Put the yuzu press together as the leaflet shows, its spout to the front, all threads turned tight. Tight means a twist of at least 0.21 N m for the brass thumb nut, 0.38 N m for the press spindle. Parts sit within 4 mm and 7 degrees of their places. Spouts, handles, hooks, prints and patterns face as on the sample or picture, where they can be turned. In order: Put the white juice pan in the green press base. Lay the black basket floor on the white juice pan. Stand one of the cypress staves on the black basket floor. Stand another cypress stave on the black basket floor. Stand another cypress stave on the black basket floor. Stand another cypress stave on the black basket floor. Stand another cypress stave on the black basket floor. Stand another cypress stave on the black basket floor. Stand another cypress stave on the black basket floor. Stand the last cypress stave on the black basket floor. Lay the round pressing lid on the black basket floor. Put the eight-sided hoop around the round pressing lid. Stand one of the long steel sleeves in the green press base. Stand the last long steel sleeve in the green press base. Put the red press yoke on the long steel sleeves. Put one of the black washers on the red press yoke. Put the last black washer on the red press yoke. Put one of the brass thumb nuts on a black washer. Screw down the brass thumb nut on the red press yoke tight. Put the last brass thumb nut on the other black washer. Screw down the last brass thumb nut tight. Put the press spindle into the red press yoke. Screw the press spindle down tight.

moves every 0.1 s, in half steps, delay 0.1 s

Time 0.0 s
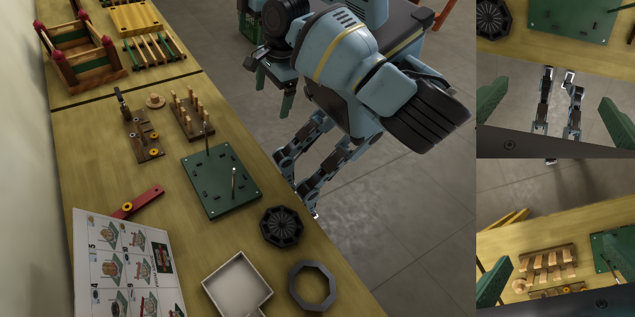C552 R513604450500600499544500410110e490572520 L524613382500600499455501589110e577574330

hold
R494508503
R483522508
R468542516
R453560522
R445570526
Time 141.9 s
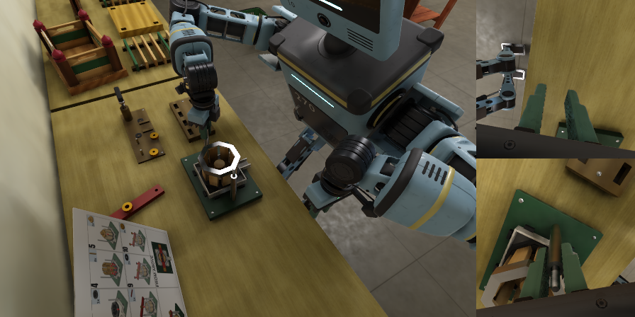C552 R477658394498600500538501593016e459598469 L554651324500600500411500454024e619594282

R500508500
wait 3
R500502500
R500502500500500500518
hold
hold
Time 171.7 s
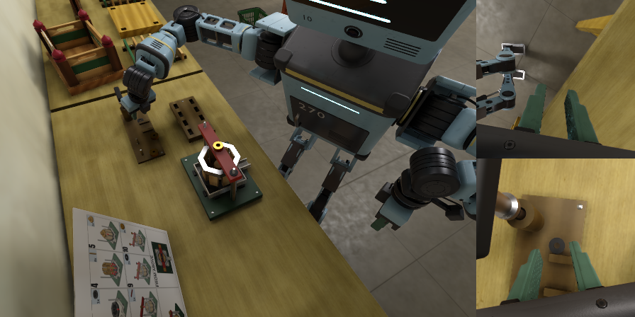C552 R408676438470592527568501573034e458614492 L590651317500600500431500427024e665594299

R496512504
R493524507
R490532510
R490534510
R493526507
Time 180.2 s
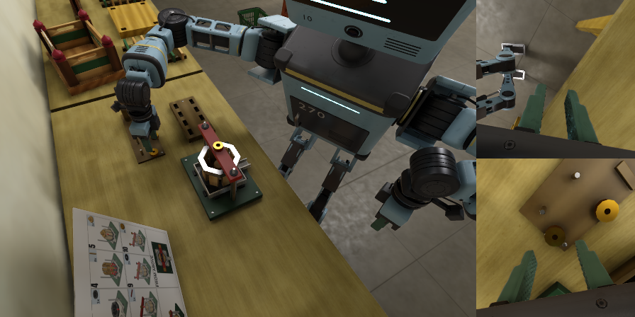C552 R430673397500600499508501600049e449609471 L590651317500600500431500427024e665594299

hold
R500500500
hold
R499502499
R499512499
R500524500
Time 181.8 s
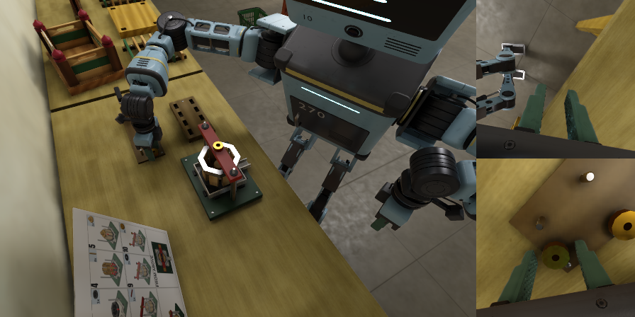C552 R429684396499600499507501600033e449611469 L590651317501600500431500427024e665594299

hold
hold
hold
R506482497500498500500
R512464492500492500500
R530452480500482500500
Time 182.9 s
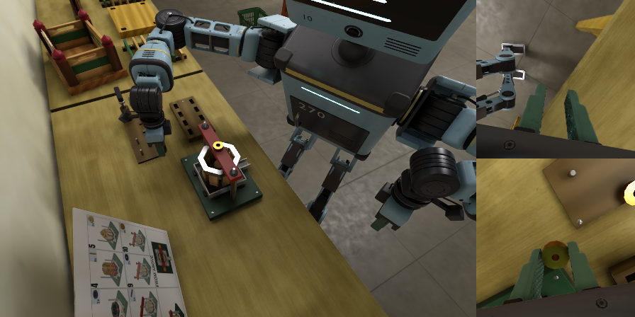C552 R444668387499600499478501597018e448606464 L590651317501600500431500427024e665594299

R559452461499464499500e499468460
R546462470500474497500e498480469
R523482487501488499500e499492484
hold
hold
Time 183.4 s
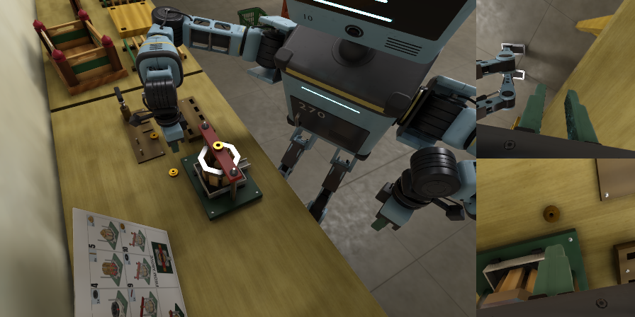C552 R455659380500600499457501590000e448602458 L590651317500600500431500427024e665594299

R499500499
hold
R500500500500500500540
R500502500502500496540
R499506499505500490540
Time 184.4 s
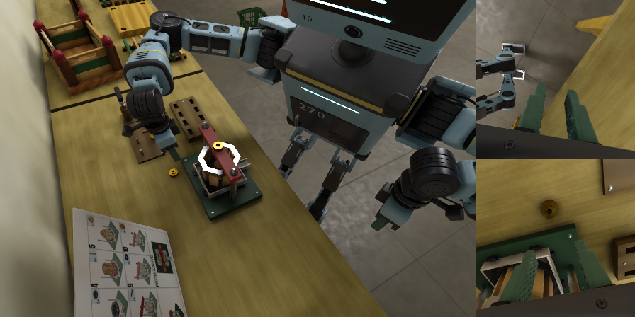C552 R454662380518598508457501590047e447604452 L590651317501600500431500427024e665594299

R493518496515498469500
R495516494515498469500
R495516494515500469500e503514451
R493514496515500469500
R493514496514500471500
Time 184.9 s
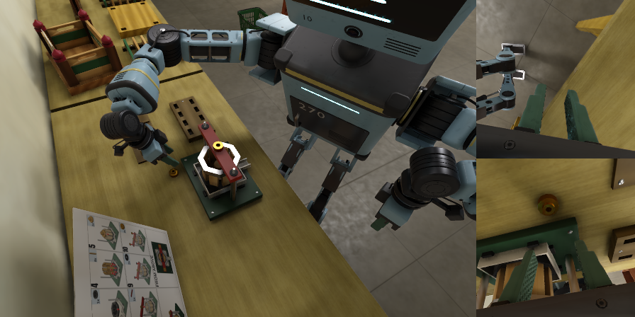C552 R452667378548585522456501590047e447609438 L590651317500600500431500427024e665594299

R494516497514500474500
R494516497511500479500
R497520497508500488500
R500526500504500493500
R499522501
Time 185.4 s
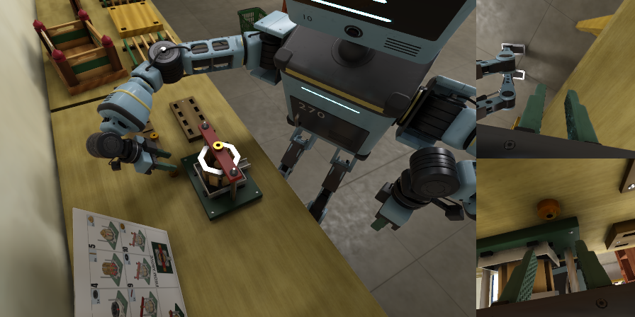C552 R451671377563572529456501590047e449615429 L590651317501600500431500427024e665594299

R500510500
hold
hold
R497514500
R497530500
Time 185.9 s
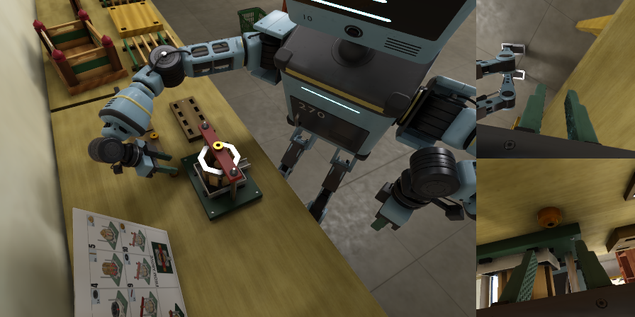C552 R451674377564571530456501590047e449617428 L590651317500600500431500427024e665594299

R500540500
R500542500
R500534500499500501500e502508490
R500522500e502502496
hold
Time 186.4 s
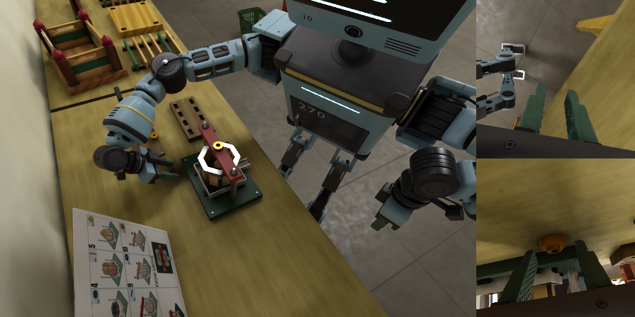C552 R450683377564571530456501590047e450621426 L590651317501600500431500427024e665594299

hold
hold
R500500500500500500460
R500500500500500500460
R500500500500500500460
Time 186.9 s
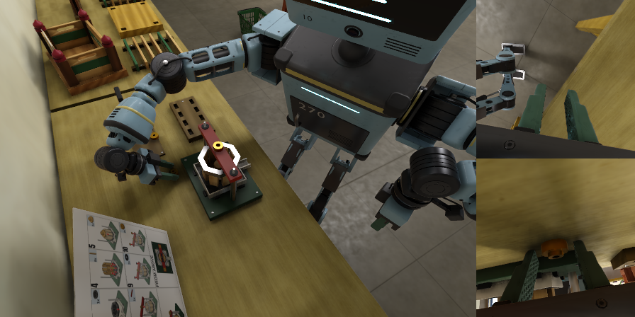C552 R450684377563571530456501590031e450621426 L590651317501600500431500427024e665594299

R500500500500500500470
hold
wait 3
R500484500501500501500
R501468499504502504500
R502470496508506512500
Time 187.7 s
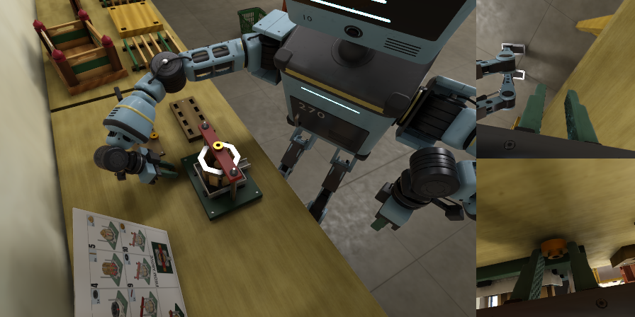C552 R450682377563572530456500590030e450621426 L590651317501600500431500427024e665594299

R500482494514510517500
R499494493518514522500
R500500492520514525500
R500504492520516528500
R500504492519516529500e503480486
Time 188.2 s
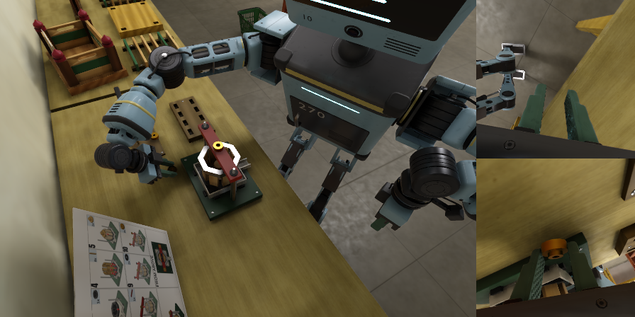C552 R450679375551578535471477593030e450616425 L590651317501600500431500427024e665594299

R499504493517516527500
R500504492517516527500
R500504492516516529500
R500504492516518529500
R499502493515518530500
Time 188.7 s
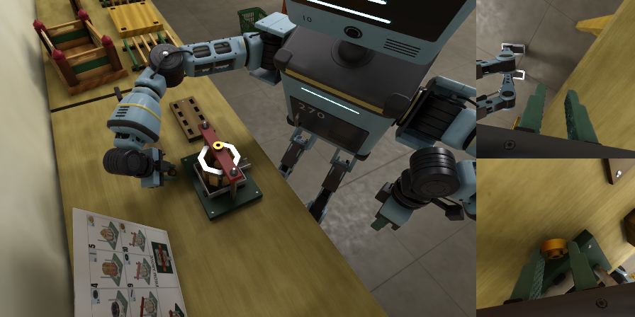C552 R450681373536583542494457590030e451612421 L590651317501600500431500427024e665594299

R499502493515518530500e508484482
R500502492513518529500
R500502492512518530500
R500504492512516530500
R499502493512518530500
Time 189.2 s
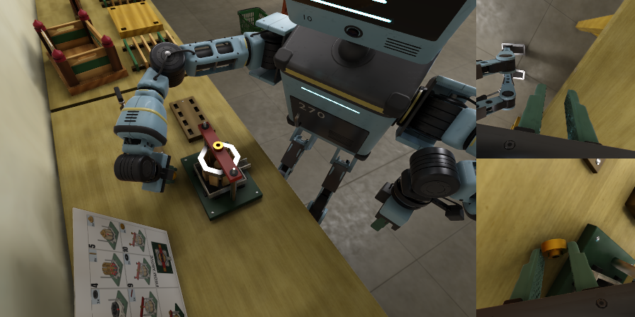C552 R450681371522586547520449584030e453609417 L590651317501600500431500427024e665594299

R500502492510518531500e512484478
R500502492507518531500
R499502490507518531500
R499502493507518531500
R500500492507516531500
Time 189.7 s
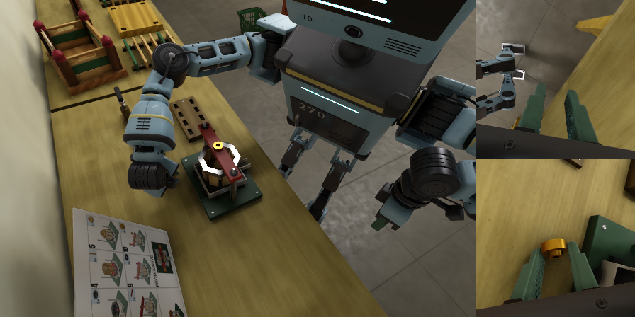C552 R450682369505585552548452573030e456606411 L590651317501600500431500427024e665594299

R500500492507516531500
R499502490506518533500e519488471
R497502491503518533500e518488472
R500500492503516533500e515496478
R500500492503516533500
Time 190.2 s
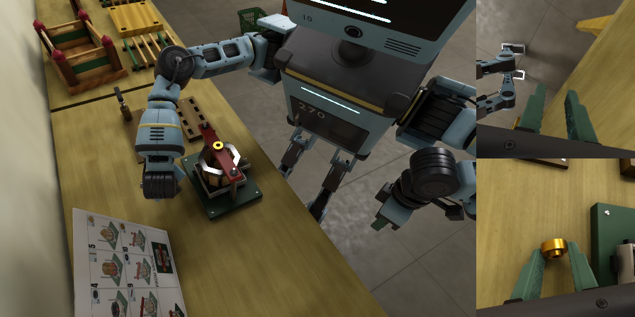C552 R450682367488581558574468560030e460604403 L590651317501600500431500427024e665594299

R500500492502516534500
R500500492502516534500
R500502492500516533500
R500502492499514531500
R499500493499510525500
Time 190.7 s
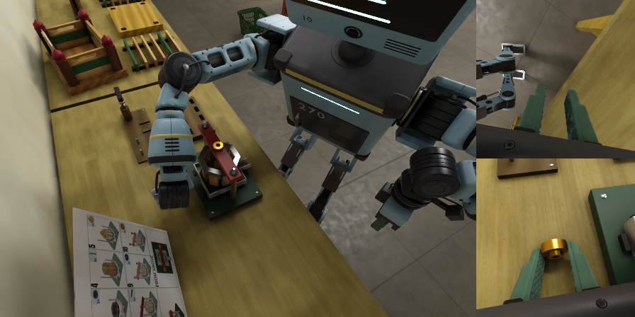C552 R450683364473574562588493547030e465604397 L590651317501600500431500427024e665594299

R500500494499508520500e504514493
hold
hold
hold
hold
R500502500
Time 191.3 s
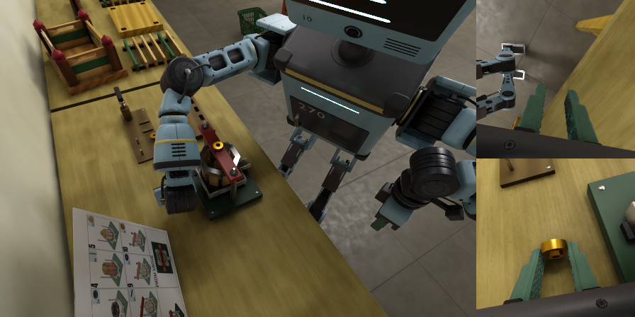C552 R450683364469571563590501544030e465606396 L590651317501600500431500427024e665594299

R501506501
R501510501
R500512500
R500512500
R500512500
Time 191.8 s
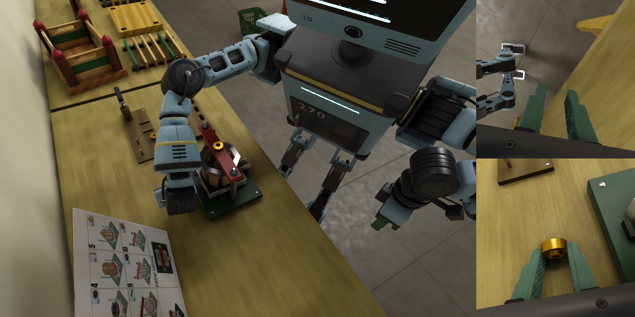C552 R450685364469571563590501544028e465607396 L590651317500600500431500427024e665594299

R500500500
hold
hold
R500498500
hold
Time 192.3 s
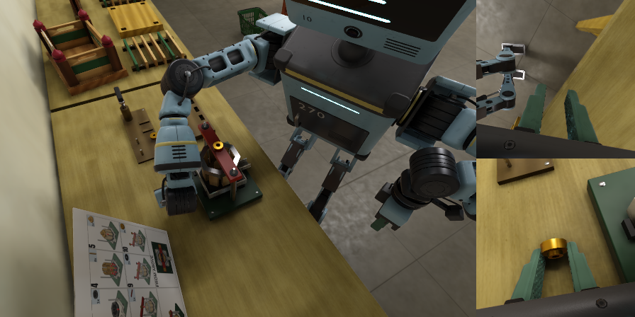C552 R450685364469571563590501544028e465608396 L590651317501600500431500427024e665594299

hold
R500500500500500500519
hold
hold
hold
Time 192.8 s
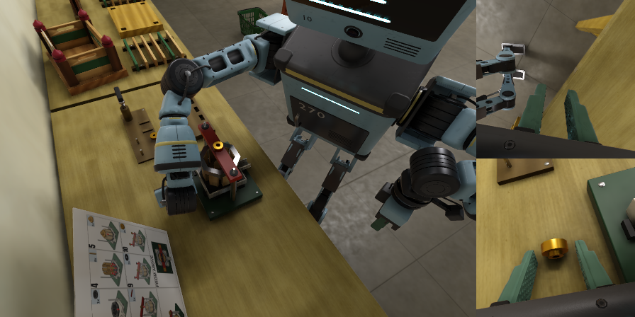C552 R450685364469572563590501544047e465607396 L590651317501600500431500427024e665594299

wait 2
R499500501494500497500
R499502501486500494500
R499502501475500488500
R500502503469500485500
R499500501467500482500
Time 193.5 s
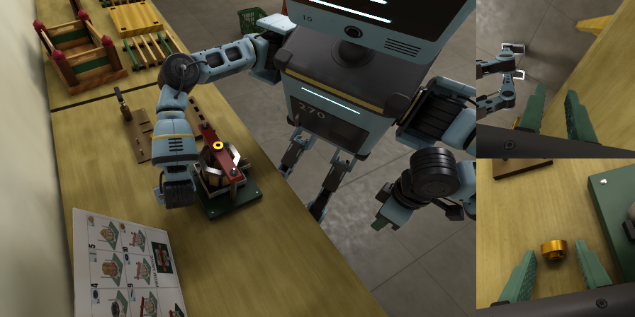C552 R450685364474581552590501544047e460604405 L590651317500600500431500427024e665594299

R500502500465500480500e459498574
R500500500465500483500
R499500501465500483500
R499498501467500482500
R500498500467500482500
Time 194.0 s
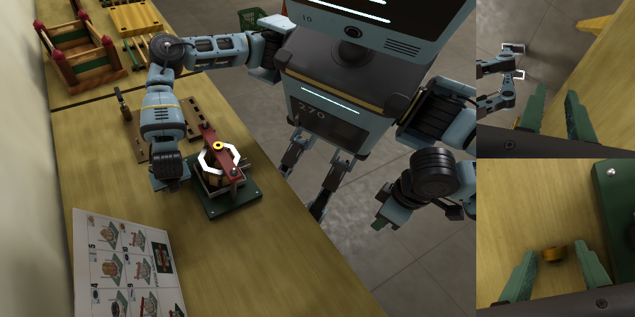C552 R450685364487596524590501544047e451604425 L590651317500600500431500427024e665594299

R500498500465500483500
R500498500465500483500
R500500500465500480500
R501502499465500480500
R501502499467500482500
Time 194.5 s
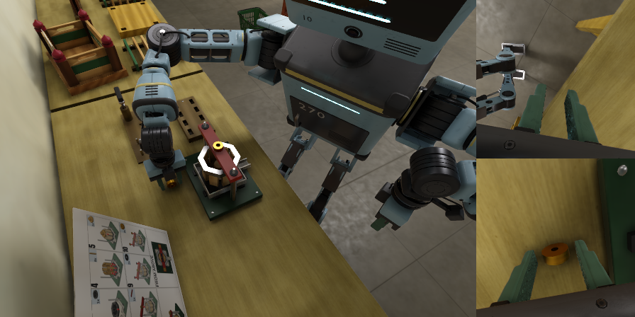C552 R449684364502600495590501544047e447607441 L590651317500600500431500427024e665594299

R502502496465500483500
R502502496465500483500
R501502499465500483500
R501500499467500482500
R501500499467500482500
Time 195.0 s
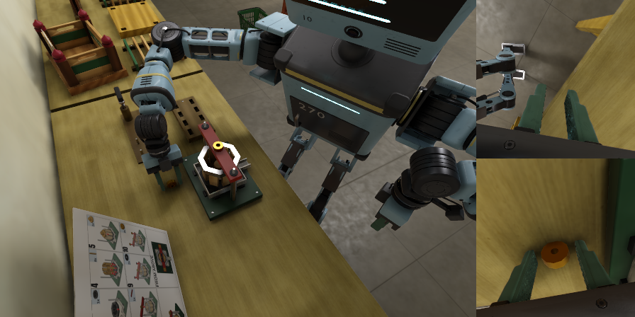C552 R450685363518590461590501544047e447615460 L590651317500600500431500427024e665594299

R500500497467500482500
R501500499467500482500
R501498499474500486500
R500498500482500492500
R500500500490500495500
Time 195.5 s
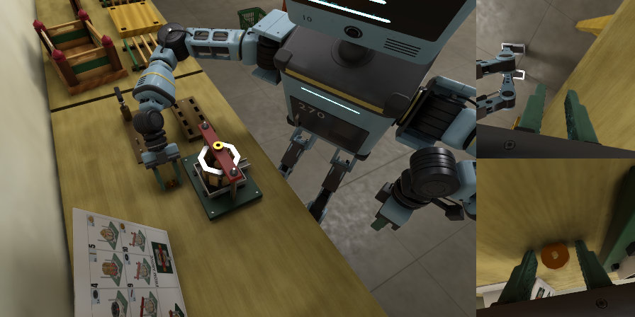C552 R450685363529574439590500544047e449619468 L590651317500600500431500427024e665594299

hold
R500500500
R500500500500500500460
R500500500500500500460
R500500500500500500460
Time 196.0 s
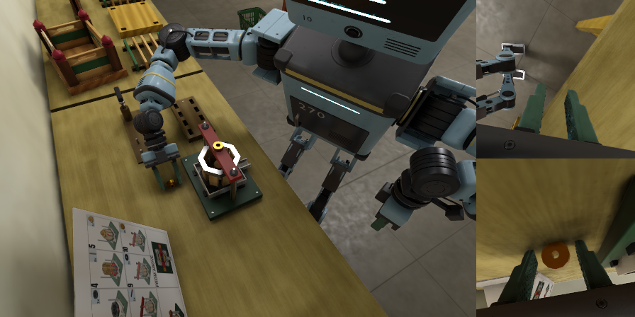C552 R450684363531570436590501544040e449620469 L590651317501600500431500427024e665594299

R500500500500500500467
hold
hold
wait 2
R503480500501500501500
R504460499503498506500e500478506
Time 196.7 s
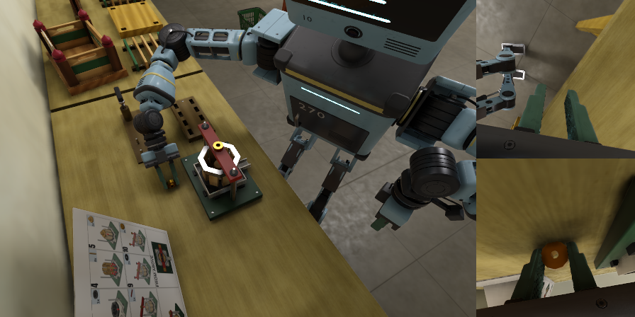C552 R450683363530571436590501544028e449620470 L590651317501600500431500427024e665594299

R510444496507496513500e499468501
R516440496512494522500
R520444495515492530500
R521450494517490533500
R523454495519490532500
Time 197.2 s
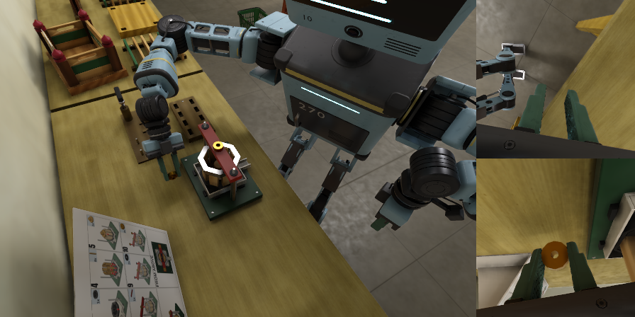C552 R454668362518582446585515550028e449612468 L590651317501600500431500427024e665594299

R521454496519490532500
R521454496519490532500
R520452495520490533500e496456452 Le500502500
R521452494522488532500
R523452495523488531500
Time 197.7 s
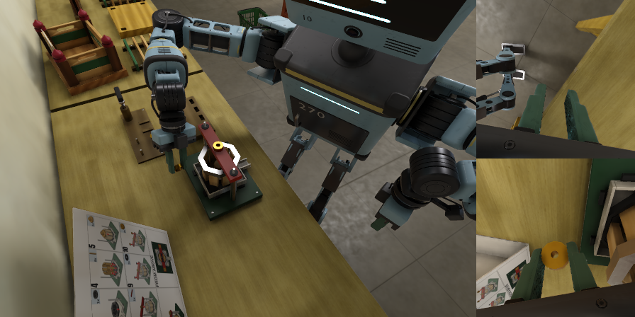C552 R460656361495593463574528562028e447602457 L590651317501600500431500427024e665594299

R524452497523488528500
R523452495523488528500
R527456494524488529500
R534462493524488529500e521448426
R540470490526488528500e527450420
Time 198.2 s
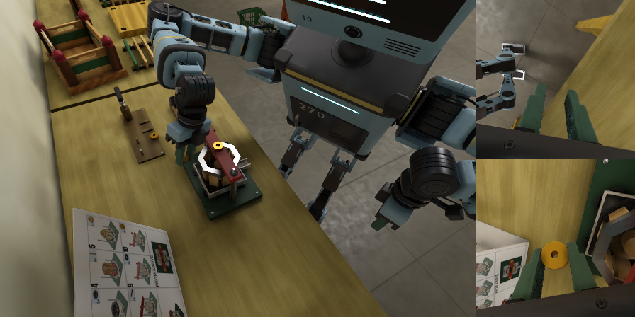C552 R467645360475595481560530574028e449592443 L590651317501600500431500427024e665594299

R544474489526488525500e534452416
R550480489526490525500
R553484486526490525500
R558488486529490525500
R561488484530490524500
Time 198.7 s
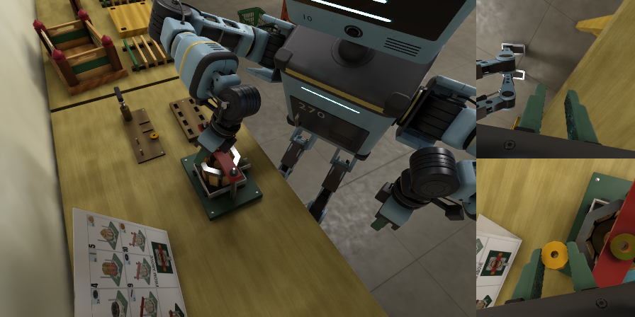C552 R481639356452588503544521587028e462579415 L590651317501600500431500427024e665594299

R563490482530490524500e575468411
R561492484529490522500e589458420
R557490485528490521500e587468429
R551492488525492518500e581478441
R536506491517496512500e559488458
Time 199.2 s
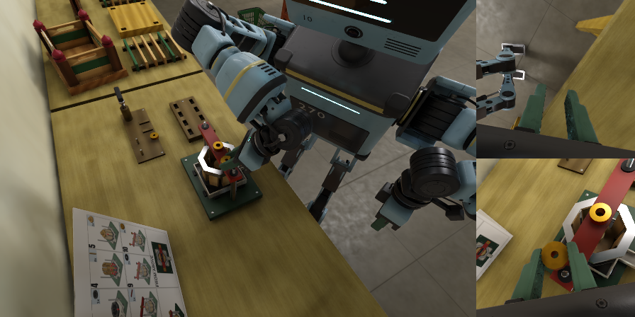C552 R497636352435573520533504594028e483571394 L590651317501600500431500427024e665594299

R517516495508498506500e538494476
R506516497e515500489
Re503500497
R500500500
hold
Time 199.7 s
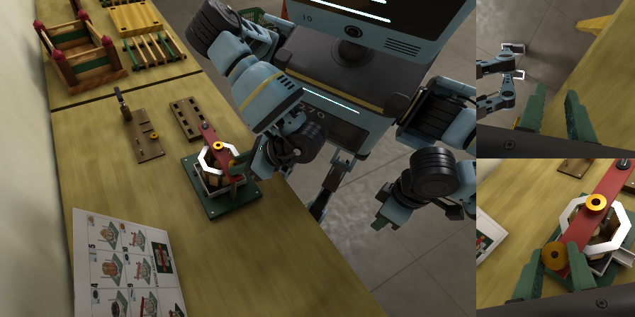C552 R500639351433571522532502595028e488570391 L590651317501600500431500427024e665594299

hold
R500504500
R500508500
R499510501
R500510500
R500510500
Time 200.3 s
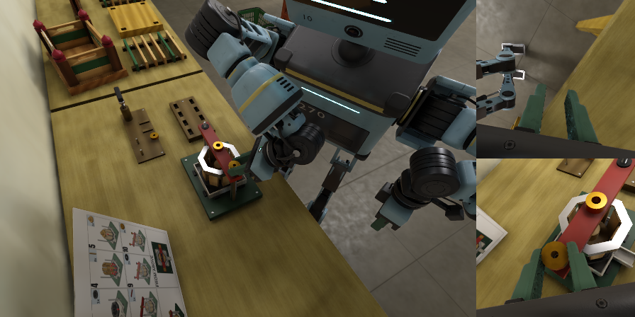C552 R499641351433571522532502595028e488571390 L590651317501600500431500427024e665594299

R500510500
R500508500
R500508500
R500510500
R501510499
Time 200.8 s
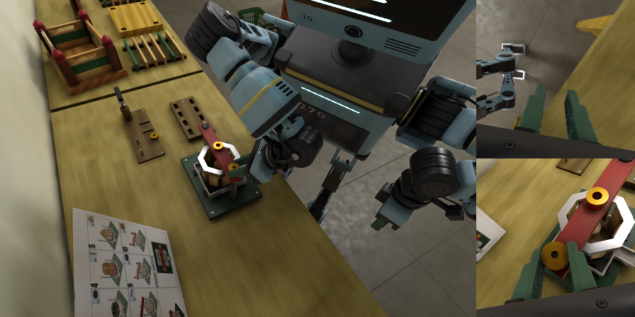C552 R499643351433571522533502595028e488572390 L590651317501600500431500427024e665594299

hold
R500500500
hold
hold
R501500499
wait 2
R501500499500500500514
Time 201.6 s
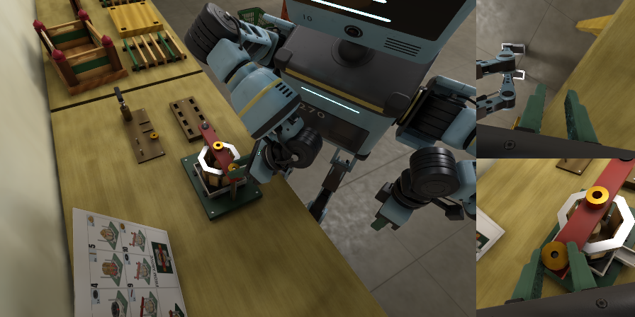C552 R499643351433571522532501595028e488572389 L590651317501600500431500427024e665594299

hold
hold
hold
hold
hold
R500500500497500494500
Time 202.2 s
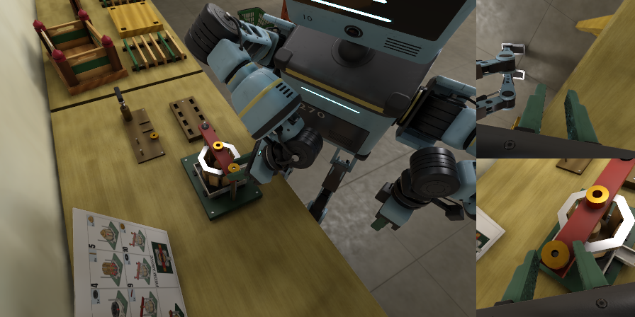C552 R500643351433571522532501595042e488573389 L590651317501600500431500427024e665594299

R500500500495500486500
R500502500492500477500
R500502500491500470500
R500502500490500466500
R500500500489500464500
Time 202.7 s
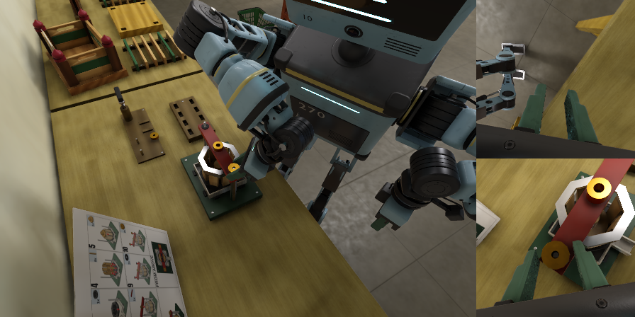C552 R500643351447583517533501595042e481573394 L590651317500600500431500427024e665594299

R503500500487502466500
R503500500488502467500e456512544
R503500500490500466500
R501498499490500466500
R501498499490500466500
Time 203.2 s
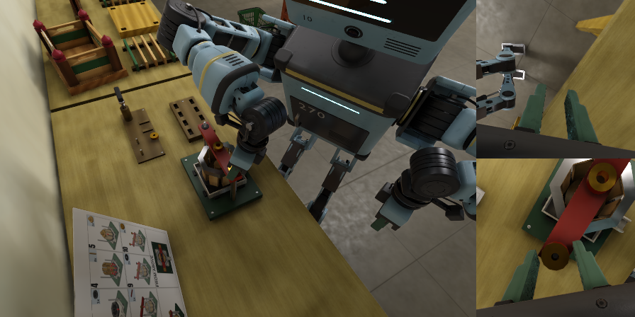C552 R500643351476597507533501594042e468577406 L590651317500600500431500427024e665594299

R501498499490500469500
R503498500491500476500
R503498500494500481500
hold
hold
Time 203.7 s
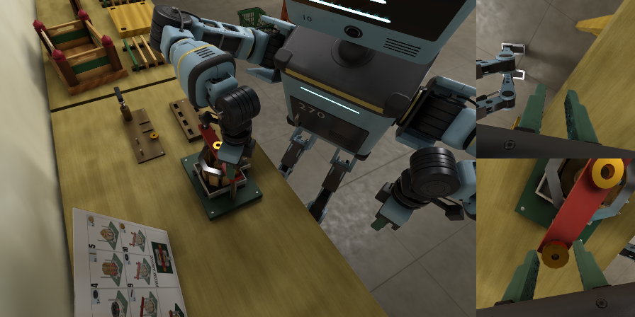C552 R501643351499600499533501594042e459584416 L590651317500600500431500427024e665594299

hold
R500500500500516500460e503492500
R500500500500536500460
R500500500500562500460
R500502500500584500470e508482500
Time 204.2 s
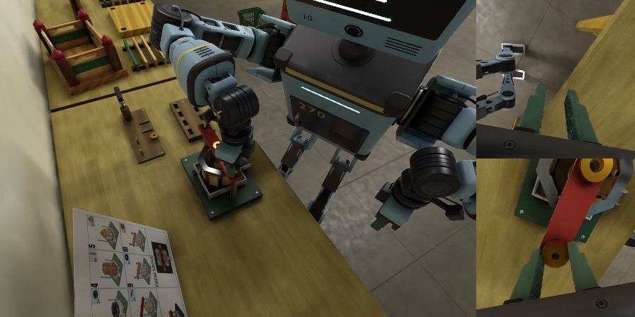C552 R501643351500600499556501583028e459582416 L590651317501600500431500427024e665594299

R500502500500594500500
R500502500500596500500e510478502
R500502500500598500500
R500502500500592500500e510480502
R500502500500558500500
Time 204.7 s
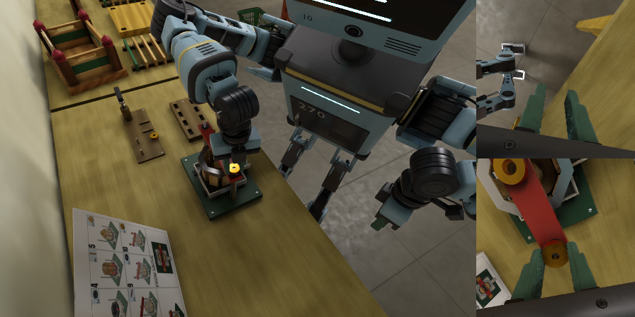C552 R501643351500600499600501510028e462576417 L590651317501600500431500427024e665594299

hold
hold
hold
R501502501500514500500
R501502501500534500500
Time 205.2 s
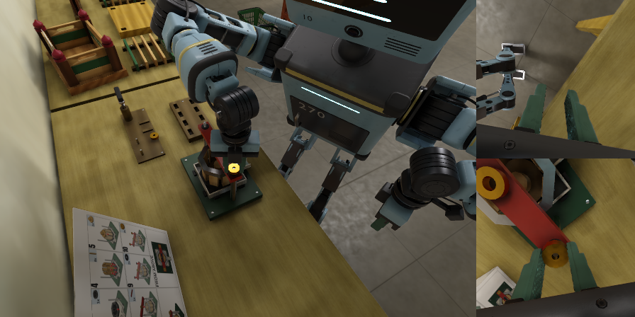C552 R501643351500600499600500496028e462576417 L590651317501600500431500427024e665594299

R501502501500560500500e508482503
R501502501500580500500
R501502501500590500500e500500500
R501502501500592500500
R501502501500592500500
